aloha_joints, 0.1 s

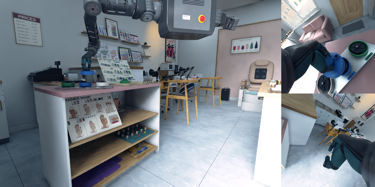R joints 98 70 -75 110 76 -82 40, 544 -333 1259, 1 0 -100, 100 -1 1, 11, tips 17 29 107, 17 65 108, 7 44 74, -10 40 66. L joints 69 99 -98 102 74 -96 160, 240 644 940, -1 0 -100, 89 -45 0, 28, tips 15 -23 124, 23 -67 126, 5 -67 125, -10 -43 56. Torso joints 427. Base. Camera -900 531 916, 96 -25 -15, -25 -97 0
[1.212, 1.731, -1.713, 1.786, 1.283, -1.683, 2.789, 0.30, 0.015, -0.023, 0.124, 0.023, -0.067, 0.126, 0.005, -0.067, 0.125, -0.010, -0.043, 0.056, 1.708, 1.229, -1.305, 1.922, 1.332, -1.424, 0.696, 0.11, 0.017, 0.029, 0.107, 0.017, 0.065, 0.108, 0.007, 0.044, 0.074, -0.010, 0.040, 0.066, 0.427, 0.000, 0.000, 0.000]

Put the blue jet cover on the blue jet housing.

[1.193, 1.735, -1.732, 1.753, 1.297, -1.642, 2.795, 0.14, 0.019, -0.059, 0.111, 0.020, -0.045, 0.118, 0.005, -0.050, 0.118, -0.010, -0.043, 0.056, 1.708, 1.228, -1.305, 1.922, 1.332, -1.424, 0.695, 0.11, 0.017, 0.028, 0.107, 0.018, 0.065, 0.108, 0.007, 0.044, 0.073, -0.010, 0.040, 0.065, 0.427, 0.000, 0.000, 0.000]
